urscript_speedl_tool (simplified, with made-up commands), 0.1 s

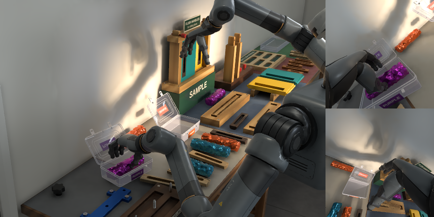R 131 491 1581, 0 100 0, -69 0 73, 96, tips 17 -13 122, 29 106 124, 6 107 125, -18 107 121. L -111 770 1310, -28 93 25, 69 37 -62, 47, tips 17 -14 123, 26 -78 124, 6 -78 124, -15 -78 121. Base. Camera 826, 1 41 91, 100 -2 0

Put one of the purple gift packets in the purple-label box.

right: speedl(in_tool([0.000, 0.000, 0.000, 0.00, 0.00, 0.00]), a=5)
right: rq_move(0)
right: set_thumb([0.000, 0.000, 0.000])
right: set_index([0.000, 0.000, 0.000])
right: set_middle([0.000, 0.000, 0.000])
right: set_ring([0.000, 0.000, 0.000])
left: speedl(in_tool([0.000, -0.052, 0.022, 0.29, 0.00, -0.01]), a=5)
left: rq_move(129)
left: set_thumb([0.000, 0.000, 0.000])
left: set_index([0.000, 0.000, 0.000])
left: set_middle([0.000, -0.009, 0.000])
left: set_ring([0.000, 0.000, 0.000])
set_base([0.000, 0.000, 0.00])
